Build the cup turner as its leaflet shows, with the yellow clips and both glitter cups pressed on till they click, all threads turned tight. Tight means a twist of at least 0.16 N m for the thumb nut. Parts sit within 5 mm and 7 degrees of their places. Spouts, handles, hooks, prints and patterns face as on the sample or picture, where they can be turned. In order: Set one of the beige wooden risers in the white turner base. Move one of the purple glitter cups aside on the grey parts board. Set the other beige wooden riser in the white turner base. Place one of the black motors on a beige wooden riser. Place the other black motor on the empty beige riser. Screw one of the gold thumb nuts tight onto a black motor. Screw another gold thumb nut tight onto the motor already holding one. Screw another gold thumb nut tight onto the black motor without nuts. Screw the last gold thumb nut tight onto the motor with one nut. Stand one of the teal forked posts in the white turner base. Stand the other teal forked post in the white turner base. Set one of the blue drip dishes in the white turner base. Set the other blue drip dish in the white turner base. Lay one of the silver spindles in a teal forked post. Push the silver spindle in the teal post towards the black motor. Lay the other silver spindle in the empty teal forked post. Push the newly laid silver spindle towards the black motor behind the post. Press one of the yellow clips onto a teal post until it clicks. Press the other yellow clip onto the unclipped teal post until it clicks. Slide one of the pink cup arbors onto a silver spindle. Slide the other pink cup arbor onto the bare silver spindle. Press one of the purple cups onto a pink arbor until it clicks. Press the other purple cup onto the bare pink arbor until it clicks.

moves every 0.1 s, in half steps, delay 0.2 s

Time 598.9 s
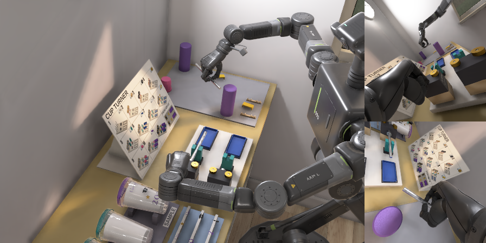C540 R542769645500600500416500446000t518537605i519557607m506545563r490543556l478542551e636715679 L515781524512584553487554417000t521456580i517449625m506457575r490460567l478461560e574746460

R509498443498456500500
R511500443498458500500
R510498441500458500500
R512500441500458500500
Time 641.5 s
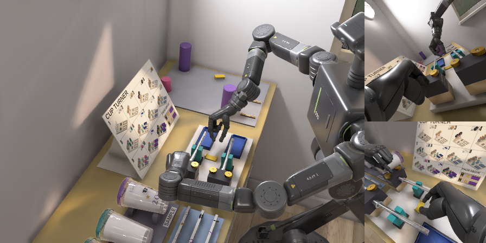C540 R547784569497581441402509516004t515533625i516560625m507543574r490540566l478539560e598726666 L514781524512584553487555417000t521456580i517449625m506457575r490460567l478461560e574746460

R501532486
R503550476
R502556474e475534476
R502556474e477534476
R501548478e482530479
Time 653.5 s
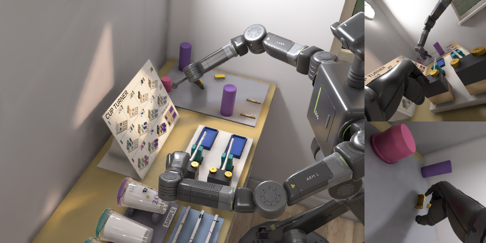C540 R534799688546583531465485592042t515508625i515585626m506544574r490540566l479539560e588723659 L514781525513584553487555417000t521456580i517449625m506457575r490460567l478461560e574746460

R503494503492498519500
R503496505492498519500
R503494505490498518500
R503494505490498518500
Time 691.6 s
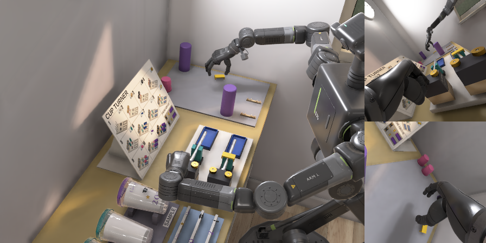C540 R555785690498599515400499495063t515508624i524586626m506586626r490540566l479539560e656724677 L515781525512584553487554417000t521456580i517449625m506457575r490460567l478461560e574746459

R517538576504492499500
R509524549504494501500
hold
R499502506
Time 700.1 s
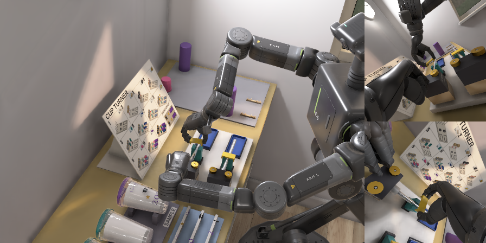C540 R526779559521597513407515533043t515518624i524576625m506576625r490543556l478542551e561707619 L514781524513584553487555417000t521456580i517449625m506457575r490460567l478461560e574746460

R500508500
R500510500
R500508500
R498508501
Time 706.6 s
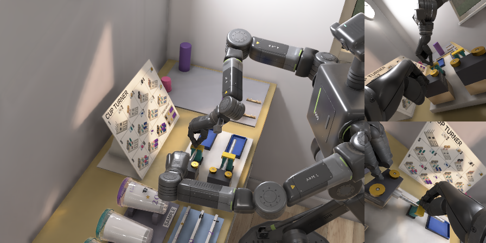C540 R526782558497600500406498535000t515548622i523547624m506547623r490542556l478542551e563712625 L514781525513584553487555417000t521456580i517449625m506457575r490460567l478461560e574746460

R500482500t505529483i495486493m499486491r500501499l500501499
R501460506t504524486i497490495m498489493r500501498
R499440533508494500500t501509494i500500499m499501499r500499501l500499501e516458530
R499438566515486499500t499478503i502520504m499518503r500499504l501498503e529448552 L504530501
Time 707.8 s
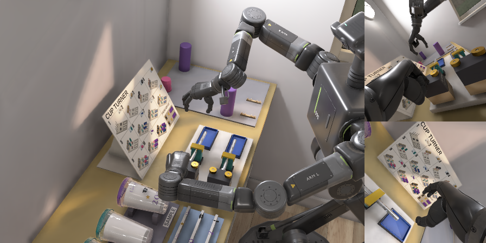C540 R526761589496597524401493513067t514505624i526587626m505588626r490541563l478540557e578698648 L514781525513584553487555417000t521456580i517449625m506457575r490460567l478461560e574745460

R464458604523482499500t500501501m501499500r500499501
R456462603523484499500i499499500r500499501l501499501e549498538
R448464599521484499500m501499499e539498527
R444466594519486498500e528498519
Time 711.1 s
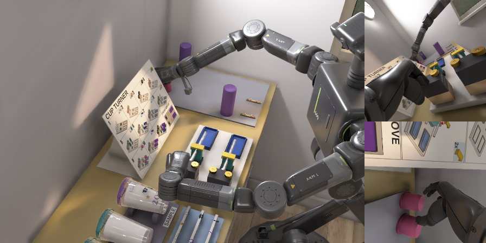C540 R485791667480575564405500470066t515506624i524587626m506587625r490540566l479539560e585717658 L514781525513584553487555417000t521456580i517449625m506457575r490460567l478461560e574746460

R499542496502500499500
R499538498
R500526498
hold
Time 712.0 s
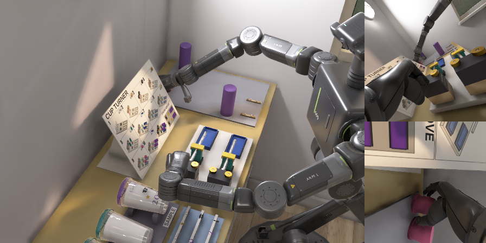C540 R485801666480574564405501469066t515506624i524587626m506587625r490540566l479539560e583723655 L514781525513584553487555417000t521456580i517449625m506457575r490460567l478461560e574746460

R500498498t500511500i500489500m500487500
Rt500510500i500488500m500489500
Rt501507499i500497499m500497499l500500499
Rt502525495i499491498m499491496r500500498l500500498
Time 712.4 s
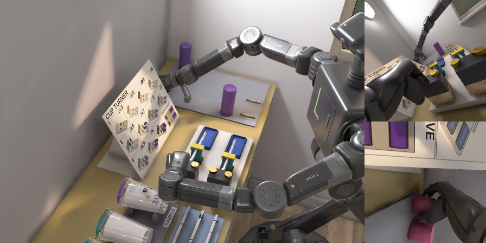C540 R484801666480574564405501469046t515515625i524577626m506576626r490540566l479539560e582723655 L514781525513584553487555417000t521456580i517449625m506457575r490460567l478461560e574746460

Rt504540487i498485495m499485493r500500497l501500497
Rt504542486i498480495m499481493
Rt504543485i497476494m500477492r500500497l501501497
Rr500500497
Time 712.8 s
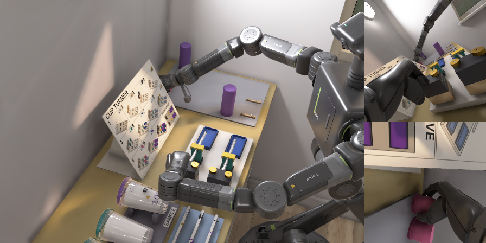C540 R485801667480574564405501469043t515517624i524576626m506575625r490540564l479539558e583723655 L514781525513584553487555417000t521456580i517449625m506457575r490460567l478461560e574746460

Rl500500497
Rt505543484r500500497l500500498
hold
Rr499501497l500501498
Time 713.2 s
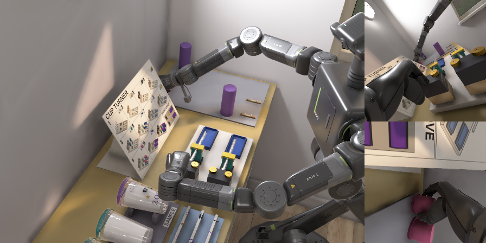C540 R485801667480574564405501469042t514517625i524575625m507574625r491540561l479539555e583723655 L514781525513584553487555417000t521456580i517449625m506457575r490460567l478461560e574746460

hold
R499498496
Rr500501499l500501499
hold
hold
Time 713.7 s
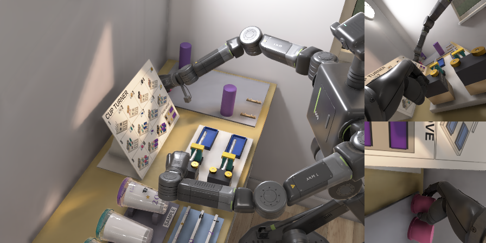C540 R485801666480574564405501469042t514517625i524575626m507574626r490541557l479540552e583723655 L514781525513584553487555417000t521456580i517449625m506457575r490460567l478461560e574746460

R500478498r500501499l500501499
R500452498
R498416500
R498394500e520442519
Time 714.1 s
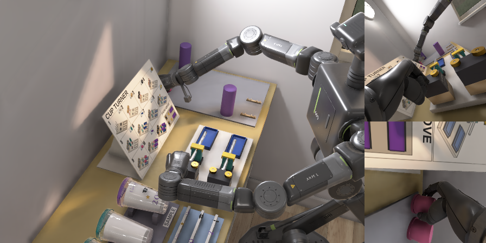C540 R485799666480574564405501469042t514517625i524575626m507574626r490542557l478542551e583723655 L514781525513584553487555417000t521456580i517449625m506457575r490460567l478461560e574746460

R498382500e524440520
R500378498500500500500e525442518
R500380498e523450516 Li500499500
R501376496e524452512
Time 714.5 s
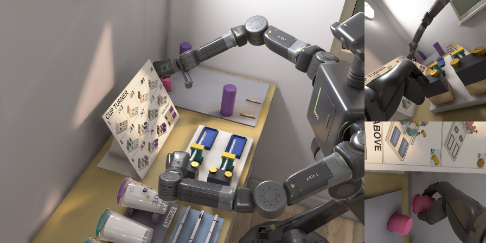C540 R484780666480574564405500469042t514517625i524575626m507574626r490542556l478542551e586713659 L514781525513584553487555417000t521456580i517449625m506457575r490460567l478461560e574746460

R508380492496502499500e526458512
R519388482492504500500e530458513
R541412464480508499500
R564446445469510501500 Li500500499
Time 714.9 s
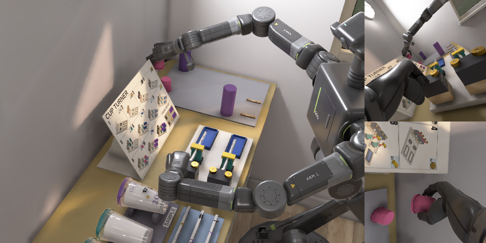C540 R486757665480575563405500470042t514517625i524575626m507574626r490542556l478542551e591704662 L514781525513584553487555417000t521456580i517449625m506457575r490460567l478461560e574746460

R581486434463512500500t506543484r500501500
R586512431461512501500
R584528431459514499500
R584530431459514501500
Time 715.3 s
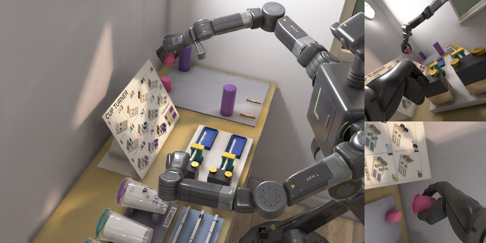C540 R498749655483586548403494476042t515517625i524575626m507574626r490543556l478542551e600701667 L514781525513584553487555417000t521456580i517449625m506457575r490460567l478461560e574746460

R584534429459514499500
R581532433459514501500
R575534433459514499500
R570534436459514499500
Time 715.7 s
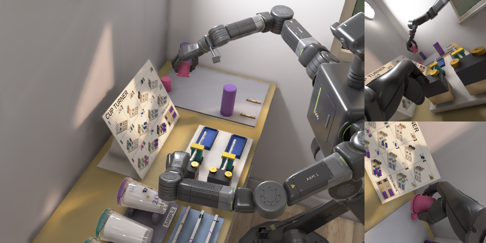C540 R514755641485596526402489487042t515517625i524575626m507574626r490543556l478542551e611707673 L514781525513584553487555417000t521456580i517449625m506457575r490460567l478461560e574746460

R561534438459512499500
R557534441459512501500 Li500501499
R548532445459512501500 Li500501499
R541534448459512499500
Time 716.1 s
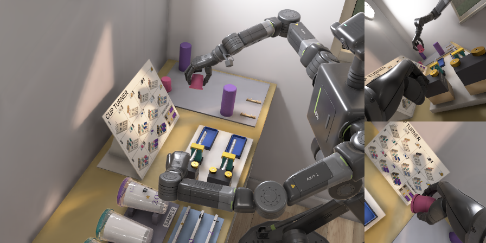C540 R528761629486599501401486499042t515517625i524575626m507574626r490543556l478542551e620712676 L515781525513584553487555417000t521456580i517449625m506457575r490460567l478461560e574746460

R532534450459512499500 L502528500
R528534451461514499500
R521534454461514501500
R516536457461512501500
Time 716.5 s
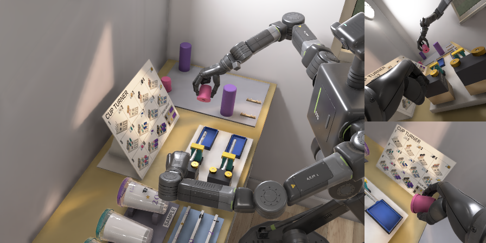C540 R536768618485596476401487511042t515517625i524575626m507574626r490543556l478542551e627715678 L514781525513584553487555417000t521456580i517449625m506457575r490460567l478461560e574746460

R512536458459512501500
R511534460459512501500
R510534457461514501500
R510536455461514499500
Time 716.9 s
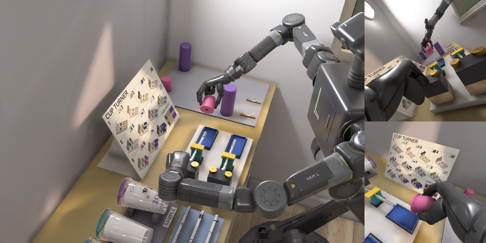C540 R539774609481586453403491522042t515517625i524575626m507574626r490543556l478542551e629717678 L514781525513584553487555417000t521456580i517450625m506457575r490460567l478461560e574746460

R509544451463512500500 Li500500499
R505550450467510499500
R498550454478506499500
R490540463
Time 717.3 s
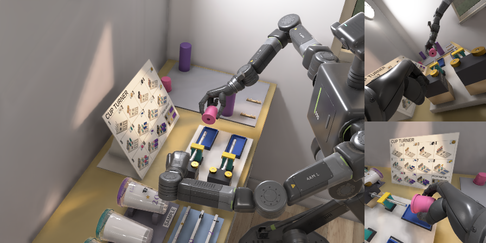C540 R541781600476572435405497531042t515517625i524575626m507574626r490543556l478542551e625718677 L514781525512584553487555417000t521456580i517449625m506457575r490460567l478461560e574746460

R489524477496502501500
hold
hold
hold
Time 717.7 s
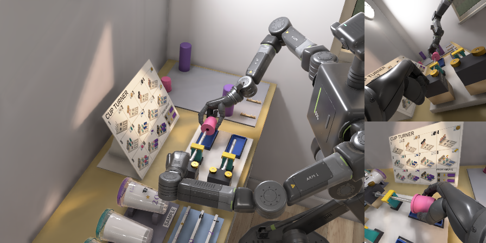C540 R540788594475567430406500533042t515517625i524575626m507574626r490543556l478542551e616721675 L514781525513584553487555417000t521456580i517449625m506457575r490460567l478461560e574746460

hold
hold
L502530500
L502534500
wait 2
Li500500499
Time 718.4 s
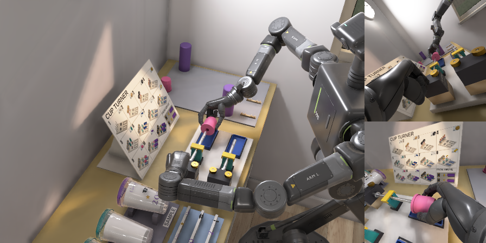C540 R540788594475567430406500534042t515517625i524575626m507574626r490543556l478542551e616721675 L514781525513584553487555417000t521456580i517449625m506457575r490460567l478461560e574746460

R495502497498500500500 L504536501
R493504494496500501500
R492506492
R492506490495498503500 L502536500
R492504490
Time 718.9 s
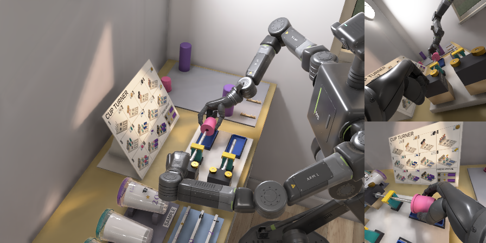C540 R540788593475566429406500534042t515517625i524575626m507574626r490543556l478542551e616721675 L514781525512583554487555417000t521456580i517449625m506457575r490460567l478461560e574746460

R492502490
R490498490
R493500488
R493500488
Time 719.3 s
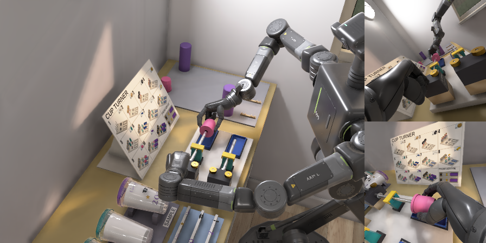C540 R539789592474564428406499533042t515517625i524575626m507574626r490543556l478542551e614723674 L514781525512583554487555417000t521456580i517449625m506457575r490460567l478461560e574746460

R493500488 Li500501499
R493500488
R493500486e493510496
R493500484e493510496 Li500501499
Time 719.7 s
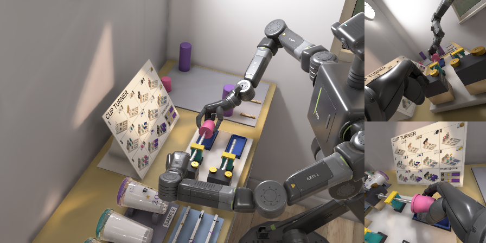C540 R538789590474564428406499533042t515517625i524575626m507574626r490543556l478542551e612723673 L514781525512583554487555417000t521456580i517449625m506457575r490460567l478461560e574746460

R491500484e491510496
R492500482
R491502484
R491500484 L504538501
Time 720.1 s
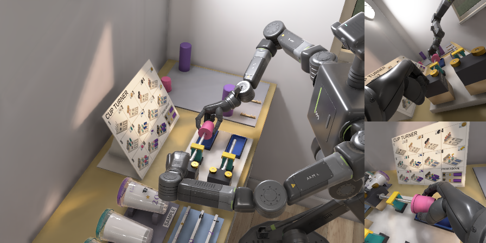C540 R537789588474564428406499533042t514517625i524575626m507574626r490543556l478542551e611724673 L514781525512584554487555417000t521456580i517449625m506457575r490460567l478461560e574746460

R491500484
R492500482
R491500484
R491500484
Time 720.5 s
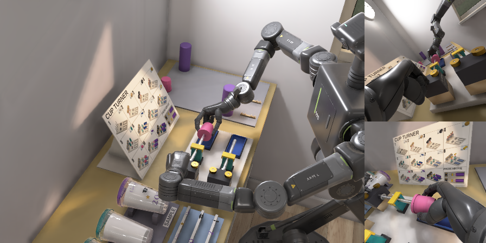C540 R537789585474564428406499533042t514517625i524575626m507574626r490543556l478542551e608725672 L514781525512583554487555417000t521456580i517449625m506457575r490460567l478461560e574746460

R491500484
R492500482
R491500484
R491500484
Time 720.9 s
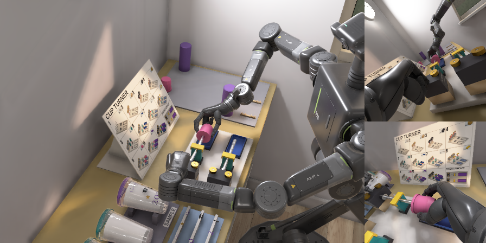C540 R536789583474564428406499533042t514517625i524575626m507574626r490543556l478542551e606726671 L514781525512583554487555417000t521456580i517449625m506457575r490460567l478461560e574746460

R491500484
R492500482
R491500484
R491500484
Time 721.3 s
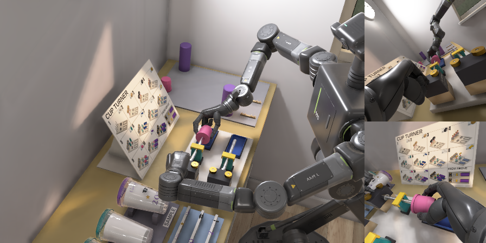C540 R535789581474564428406499533042t514517625i524575626m507574625r490543556l478542551e604727670 L514781525512583554487555418000t521456580i517449625m506457575r490460567l478461560e574746460

R493500486
hold
Rt508543484i498478494m498478492
hold
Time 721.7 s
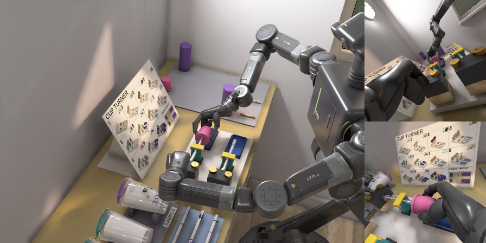C540 R534789580474564428406499534042t513517624i524575626m507574625r490543556l478542551e602727669 L515781525512584554487555417000t521456580i517450625m506457575r490460567l478461560e574746460

R497500497500500500500
hold
hold
hold
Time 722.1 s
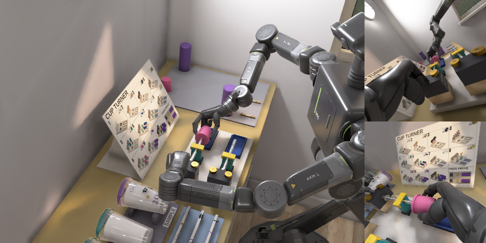C540 R534789580474564428406499534042t514517624i524575625m505573625r490543556l478542551e602727669 L515781525512583554487555417000t521456580i517449625m506457575r490460567l478461560e574746460

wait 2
R497502493t506538488i498481496m501482494
R499502494t503517497i499492499m500492498
Rt500499500i500501500m499500500
Rt500499500i500501500m499501500
Rt500499500i500502500m500502500
